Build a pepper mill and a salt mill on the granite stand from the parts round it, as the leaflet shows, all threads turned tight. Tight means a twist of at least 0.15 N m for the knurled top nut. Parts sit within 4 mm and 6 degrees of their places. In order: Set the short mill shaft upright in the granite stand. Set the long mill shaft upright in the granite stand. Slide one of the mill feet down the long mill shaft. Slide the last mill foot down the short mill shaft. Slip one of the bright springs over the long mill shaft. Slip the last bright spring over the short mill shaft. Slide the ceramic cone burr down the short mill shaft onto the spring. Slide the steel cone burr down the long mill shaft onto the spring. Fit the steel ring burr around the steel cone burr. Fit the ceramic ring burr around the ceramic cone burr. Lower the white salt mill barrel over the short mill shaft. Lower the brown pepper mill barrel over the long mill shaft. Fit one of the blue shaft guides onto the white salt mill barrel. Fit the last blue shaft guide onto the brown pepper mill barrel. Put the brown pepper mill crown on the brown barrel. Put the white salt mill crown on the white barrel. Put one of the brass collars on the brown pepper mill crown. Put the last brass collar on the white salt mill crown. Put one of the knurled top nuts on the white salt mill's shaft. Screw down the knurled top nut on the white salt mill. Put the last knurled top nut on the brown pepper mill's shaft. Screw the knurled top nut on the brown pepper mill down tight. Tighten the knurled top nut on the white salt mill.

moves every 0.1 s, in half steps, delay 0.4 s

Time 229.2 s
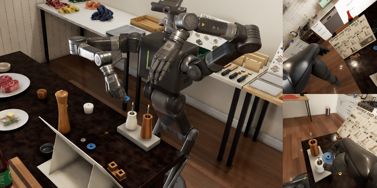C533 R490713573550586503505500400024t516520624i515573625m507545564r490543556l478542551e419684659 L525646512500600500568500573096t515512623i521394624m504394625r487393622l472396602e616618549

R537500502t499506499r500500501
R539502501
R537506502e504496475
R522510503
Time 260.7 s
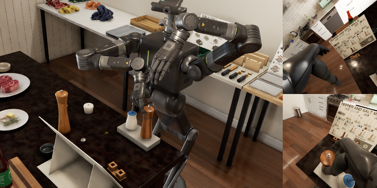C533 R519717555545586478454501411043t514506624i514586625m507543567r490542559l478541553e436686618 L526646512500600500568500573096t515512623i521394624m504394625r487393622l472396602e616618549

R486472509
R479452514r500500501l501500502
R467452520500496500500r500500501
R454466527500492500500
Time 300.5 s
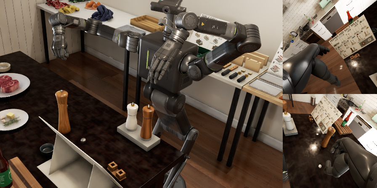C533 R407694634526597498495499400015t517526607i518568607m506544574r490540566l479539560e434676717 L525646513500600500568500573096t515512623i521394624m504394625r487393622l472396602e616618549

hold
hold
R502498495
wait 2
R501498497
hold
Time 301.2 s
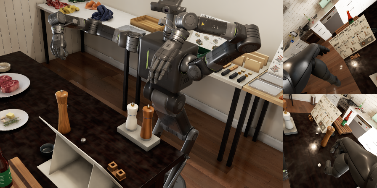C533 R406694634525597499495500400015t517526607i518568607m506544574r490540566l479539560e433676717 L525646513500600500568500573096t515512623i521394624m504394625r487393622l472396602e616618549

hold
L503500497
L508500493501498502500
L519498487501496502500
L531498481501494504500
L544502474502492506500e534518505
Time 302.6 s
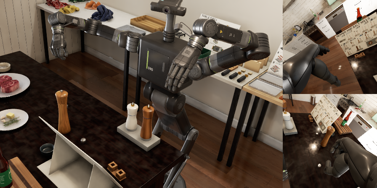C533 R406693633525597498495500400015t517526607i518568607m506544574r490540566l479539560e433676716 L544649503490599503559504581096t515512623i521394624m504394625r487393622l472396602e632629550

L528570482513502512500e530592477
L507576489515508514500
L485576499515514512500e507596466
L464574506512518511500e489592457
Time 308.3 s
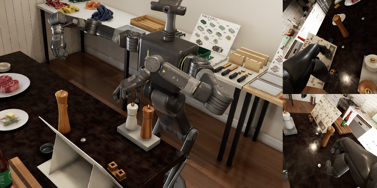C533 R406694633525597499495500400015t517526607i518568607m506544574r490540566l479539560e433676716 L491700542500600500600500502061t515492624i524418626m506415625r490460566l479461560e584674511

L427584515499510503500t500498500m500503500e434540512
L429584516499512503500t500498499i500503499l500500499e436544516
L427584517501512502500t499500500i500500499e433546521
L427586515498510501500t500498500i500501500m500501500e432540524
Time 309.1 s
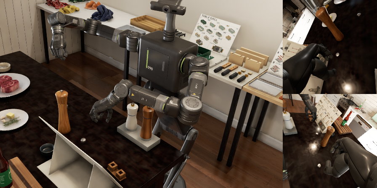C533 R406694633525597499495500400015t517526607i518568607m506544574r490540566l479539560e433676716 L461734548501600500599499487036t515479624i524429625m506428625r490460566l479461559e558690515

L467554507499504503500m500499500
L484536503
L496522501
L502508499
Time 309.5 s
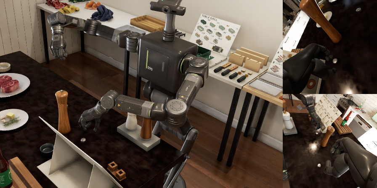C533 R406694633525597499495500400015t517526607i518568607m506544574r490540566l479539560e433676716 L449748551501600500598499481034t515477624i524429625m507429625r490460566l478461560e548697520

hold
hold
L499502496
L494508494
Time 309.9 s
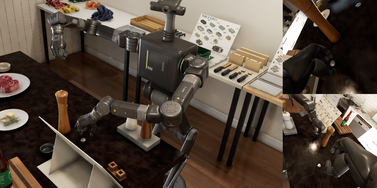C533 R406694633525597499495500400015t517526607i518568607m506544574r490540566l479539560e433676716 L445756552500600500598500480035t515478624i524428625m507428625r490460566l478461560e544701524

L487516492502500499500
L483522493
L490526495
L497526497
L502522499
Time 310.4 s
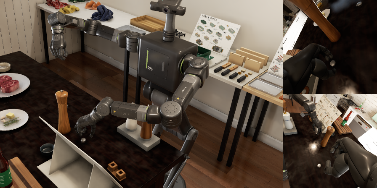C533 R406694633525597499495500400015t517526607i518568607m506544574r490540566l479539560e433676716 L444757551500600500598500480035t515478624i524428625m507428625r490460566l478461560e542703525

L502516499
L504508499
hold
hold
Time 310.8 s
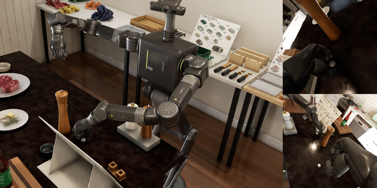C533 R406694633525597499495500400015t517526607i518568607m506544574r490540566l479539560e433676716 L441763550500600501598500480035t515478624i524428625m507428625r490460566l478461560e541706527

hold
Lt500495500i500504500m500505500
hold
Li500504500m500505500
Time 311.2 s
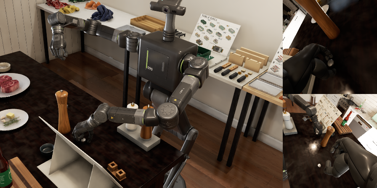C533 R406694633525597499495500400015t517526607i518568607m506544574r490540566l479539560e433676716 L442765550500600500598500480035t515478624i524428625m507428625r490460566l478461560e541706527

Lt500496500i500504500m500505500
L503498501i500504500m500505500
Lt500496500i500504500m500505500
Lt500501500i500504500m499500500
Li500504500
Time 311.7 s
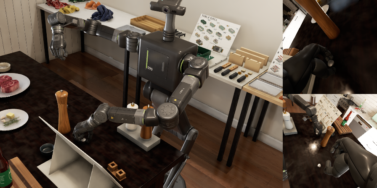C533 R406694633525597499495500400015t517526607i518568607m506544574r490540566l479539560e433676716 L442765550500600500598500480024t515473624i524433625m507434625r490460566l478461560e541706527

Lt500499500i500499500m500502499
Lt501491498i500501499m500505498r500500499l500500499
Lt501488497i499503499m500506498r500500497l501500497
Lt500491498i499503499m500504499
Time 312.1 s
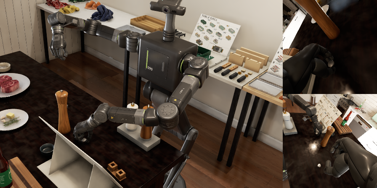C533 R406694633525597499495500400015t517526607i518568607m506544574r490540566l479539560e433676716 L442765550500600500598500480022t515473624i524438625m506436626r490460566l478461560e541706527

L502492499t500491498i499504499m500506498r500500497l501499497
L502486499t500490498i499505499m500507498r500500497l501500497
L508472497t500489497l500500498
L518458496r500500497l500500498e511474483
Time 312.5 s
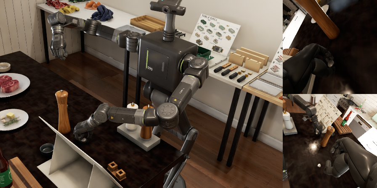C533 R406694633525597499495500400015t517526607i518568607m506544574r490540566l479539560e433676716 L442765550500600500598500480018t516470624i524437625m506437625r490460564l479461558e541706527

L530440489m500507497l500500498
L543428485r499500497l500499498
L553418482t500488497i500505498l500499498
L557412482t501486496i500506498m499508497r500499498
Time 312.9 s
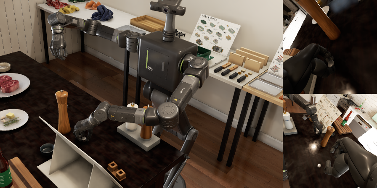C533 R406694633525597499495500400015t517526607i518568607m506544574r490540566l479539560e433676716 L442762550500600500598500480018t515470624i523438625m506437626r491460561l479461555e541705527

L557410482t501485495i499506498m499509496l500499499
L559408482t501484495r500499499l500499499e550450472
L557412482i499506498r499499499
L555414481l500499499
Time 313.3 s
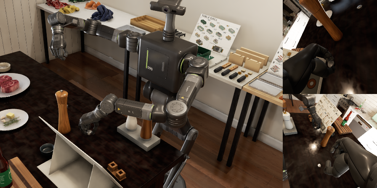C533 R406694633525597499495500400015t517526607i518568607m506544574r490540566l479539560e433676716 L452745546500600500598500480018t515470624i524438625m506437625r490460558l479460552e551696519

L551424482
L543434485r500498499
L533452491
L521468495
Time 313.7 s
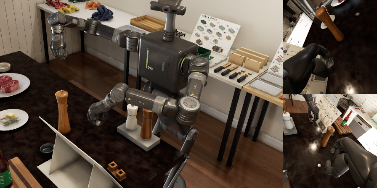C533 R406694633525597499495500400015t517526607i518568607m506544574r490540566l479539560e433676716 L463727543500600500598500480017t516470624i524438625m505437625r490458556l478458551e561687514

L511480496
hold
hold
hold
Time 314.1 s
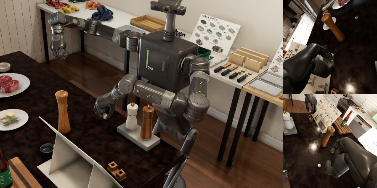C533 R406694633525597499495500400015t517526607i518568607m506544574r490540566l479539560e433676716 L469718540500600500598500480017t516470624i524438625m505437625r490457556l478458551e566683512

hold
B496494494
L504498501 B489485484
B481474473
B474465463
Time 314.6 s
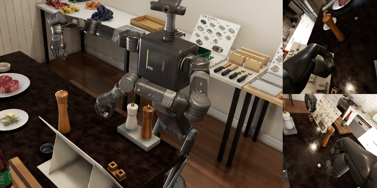C533 R406694633525597499495500400015t517526607i518568607m506544574r490540566l479539560e433676716 L470716540500600500598500480017t516470624i524438625m505437625r490457556l478458551e567682512

B468457455
B463452449
B460449445
B459448444
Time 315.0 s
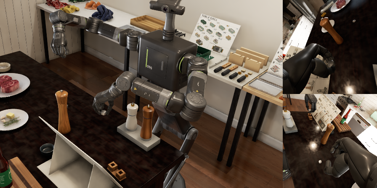C533 R405693648525597498490501401015t517526607i518568607m506544574r490540566l479539560e438676736 L464717552500600501597500475017t516470624i524438625m505437625r490457556l478458551e557682522

Lt500485495 B461450446
B464454451
B469460457
B476468466
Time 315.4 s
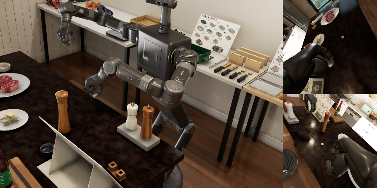C533 R404694690525597494477500403015t517526607i518568607m506544574r490540566l479539560e447676767 L450716587500600500592500462017t516470624i524438625m505437625r490457556l478458551e541682541

B483477475
B491488487
hold
hold
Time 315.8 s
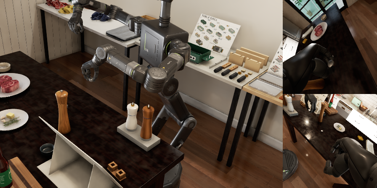C533 R411694734524597490463499407015t517526607i518568607m506544574r490540566l479539560e464676803 L442716626500600500586500449017t515470624i524438625m505437625r490457556l478458551e525683566

hold
hold
hold
hold
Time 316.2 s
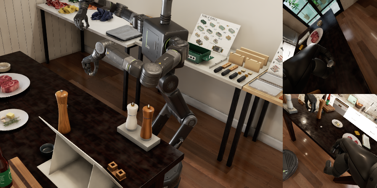C533 R415693747523597489458500409015t517526607i518568607m506544574r490540566l479539560e470676814 L441716637500600500583500445017t515470624i524438625m505437625r490457556l478458551e521683575

hold
hold
hold
hold
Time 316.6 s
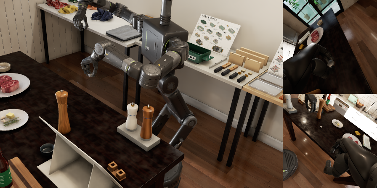C533 R414694747523597489458500409015t517526607i518568607m506544574r490540566l479539560e471676814 L440716637500600500584500445017t515470624i524438625m505437625r490457556l478458551e520682575

L508498493
L516496486
L529496469500498500500
L543494453
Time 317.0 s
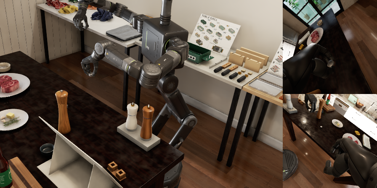C533 R415694747523597489458500409015t517526607i518568607m506544574r490540566l479539560e471676814 L440716637500600500584500445017t515470624i524438625m505437625r490457556l478458551e520682575

L559494433500496500500
L570492421
L576492414500496500500
L576492414500496500500
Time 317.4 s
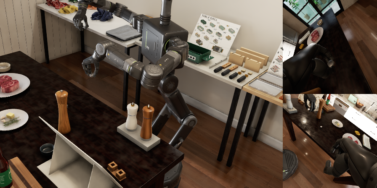C533 R414694747523597489458500409015t517526607i518568607m506544574r490540566l479539560e471676814 L443716633500600500584500446017t515470624i524438625m505437625r490457556l478458551e526683571

L578492414500496500500e607488478
L577492412499496498500e605486485
Re500498500 L577492412499494498500e604488494
L577490412
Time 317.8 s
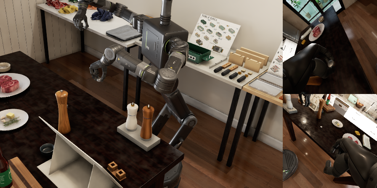C533 R415693747523597489458500409015t517526607i518568607m506544574r490540566l479539560e471676814 L457715617500600500585500448017t515470624i524438625m505437625r490457556l478458551e546683565

L577492412500496500500
L575496412502496499500
L575494412500496500500
L570492416499496498500
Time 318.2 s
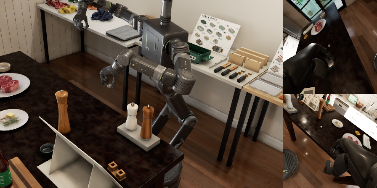C533 R415694747523597489458500409015t517526607i518568607m506544574r490540566l479539560e470677814 L471714602500600500587500450017t515470624i524438625m505437625r490457556l478458551e562681563

L560492428499496498500
L549496445
L530504464500498500500
L514508480
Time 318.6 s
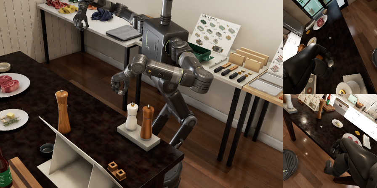C533 R415693747523597489458500409015t517526607i518568607m506544574r490540566l479539560e471676814 L486712584499600500588501453017t515470624i524438625m505437625r490457556l478458551e582679565

L504506492
L501502497
Lt500485496i498507498m500510496
hold
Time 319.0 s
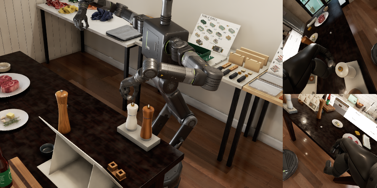C533 R415693747523597489458500409015t517526607i518568607m506544574r490540566l479539560e471676814 L497712572500600500589500455017t515470624i524438625m505437625r490457556l478458551e592677568

hold
Lt500487496i499505498m500508496
Lt499490497i500504499m501507497
L497500503
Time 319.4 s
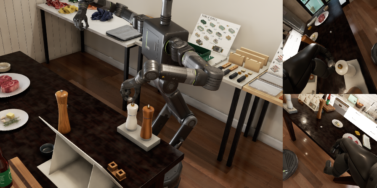C533 R415693747523597489458500409015t517526607i518568607m506544574r490540566l479539560e471676814 L497713571500600500589500455017t515470624i523439625m506437625r490457556l478458551e593677568

hold
Lt500489497i499503499
hold
hold
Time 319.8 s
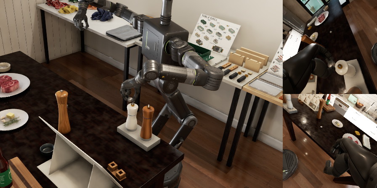C533 R415693747523597489458500409015t517526607i518568607m506544574r490540566l479539560e471676814 L497713571500600500589500455018t514471624i523439625m506438625r490457556l478458551e592677568

L506498500
L514500504
L522502507
L524506509t501489497m499507497
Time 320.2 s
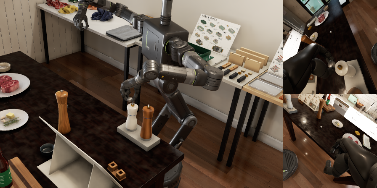C533 R415693747523597489458500409015t517526607i518568607m506544574r490540566l479539560e471676814 L497713572500600500589500455018t514471624i523439625m507437625r490457556l478458551e592677568

L517512507
L507516502
L500516500
L499512498
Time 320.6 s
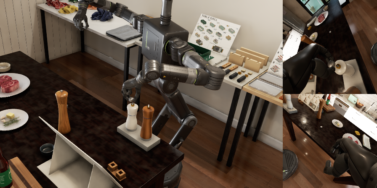C533 R415693747523597489458500409015t517526607i518568607m506544574r490540566l479539560e471676814 L500713572500600500589500455018t514471624i523439625m507437625r490457556l478458551e596676570

hold
Lt501487497i500504499
L499506498t502485496m500508497
L499506498t502483495i499505498
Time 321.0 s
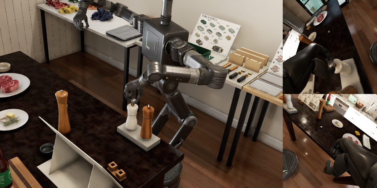C533 R415693747523597489458500409015t517526607i518568607m506544574r490540566l479539560e471676814 L501716573499600500589500455018t515471624i523439625m506438625r490457556l478458551e597676570

hold
L499502498
L499496498
L497494499
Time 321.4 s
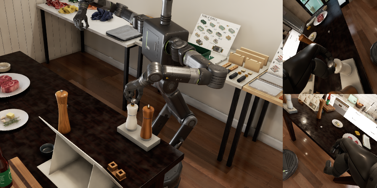C533 R415693747523597489458500409015t517526607i518568607m506544574r490540566l479539560e471676814 L501716573499600500589501455018t515471624i524439625m506438624r490457556l478458551e598676570

L496496501t500487497i499504499m499508497
L496500501t500489498m499507498
L498508501i500504499
L498510501
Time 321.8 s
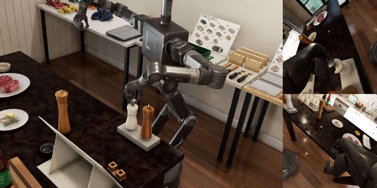C533 R415693747523597489458500409015t517526607i518568607m506544574r490540566l479539560e471676814 L501716573500600500589500455017t516471624i523439624m506438625r490457556l478458551e597676570

hold
hold
hold
L500500500
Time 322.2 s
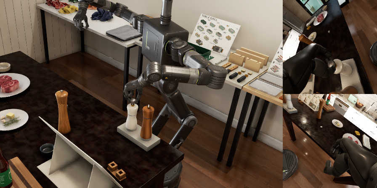C533 R415693747523597489458500409015t517526607i518568607m506544574r490540566l479539560e471676814 L501716573500600500589500455018t516471625i523438625m506438625r490457556l478458551e597676570

L502504499
L502506499
L501504497
L499504498t499488497m500507497
Lt499487496m500508496
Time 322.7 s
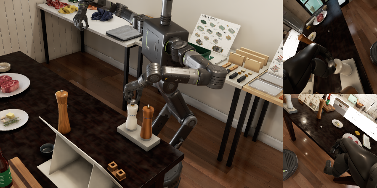C533 R415693747523597489458500409015t517526607i518568607m506544574r490540566l479539560e471676814 L501717573500600500589500455018t516471625i524439625m506438625r490457556l478458551e597676570

Lt500485495i499505498m500509496
Lt500484495i499506498
hold
L500502500
L500500500
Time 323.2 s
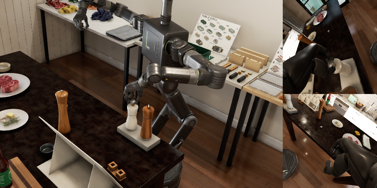C533 R415693747523597489458500409015t517526607i518568607m506544574r490540566l479539560e471676814 L501718573500600500589500455017t515470624i524439624m506438625r490457556l478458551e597676570

L500500500500520500500
L501500497500558500500
L499500498499588498500t499490497i499503499m500507497
L499500496500600500500t499488497i499504499m500508497
L499500498500600500500t499486496e413518475
L499500498500598500500t500484495i499505498m500509496
L500500500499578498500
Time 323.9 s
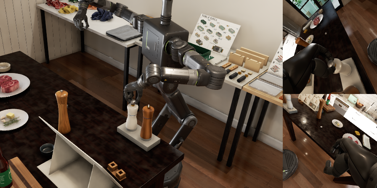C533 R415693747523597489458500409015t517526607i518568607m506544574r490540566l479539560e471676814 L502718573500600500575500434017t515470624i524439624m506438625r490457556l478458551e590678567

L500500500499542498500
hold
Lt499487496i499504499m500508497
Lt498490498i499503500m500507498
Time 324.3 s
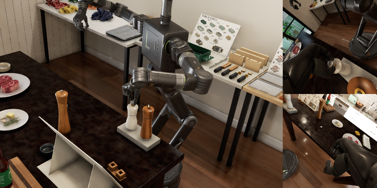C533 R415693747523597489458500409015t517526607i518568607m506544574r490540566l479539560e471676814 L501718573499600500524500403017t515470624i524439624m506438625r490457556l478458551e577681564

hold
Lt499490497
Lt500495498i500502499m500504498
Lt500500499i500500499m500500499
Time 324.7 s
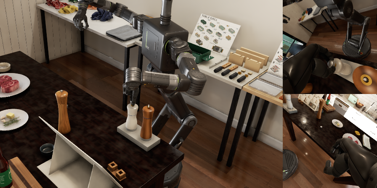C533 R415693747523597489458500409015t517526607i518568607m506544574r490540566l479539560e471676814 L501718573500600500506500400017t516470624i523439624m506438625r490457556l478458551e572682563

Lt500501500i500499500m500499500
Lt500501500i500498500m500498500
Lt500501500i500497500m500498500
Lt500502500i500497500m500497500
Lt500504500i500495500m500495500r500502504l500502503
Lt500503500l500501503
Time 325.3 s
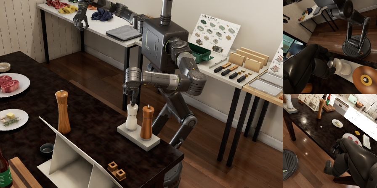C533 R415693747523597489458500409015t517526607i518568607m506544574r490540566l479539560e471676814 L501718573500600500506500400022t515473624i523437625m506435625r490457556l478458551e572682563

Li500497500r500502507l501502506
Li500498501r500500504l501501503
Lr500500504
Ll500500502
L502498499500478500500r500500502
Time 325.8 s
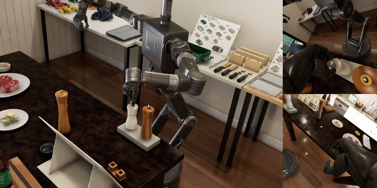C533 R415693747523597489458500409015t517526607i518568607m506544574r490540566l479539560e471676814 L501718573500600500506500400030t515476624i523432625m506431625r490459559l478459553e572682563

L502498499500438500500r500500502
L502498499500406500500l501500502
L502498499500394500500r500501501
L503498501500392500500
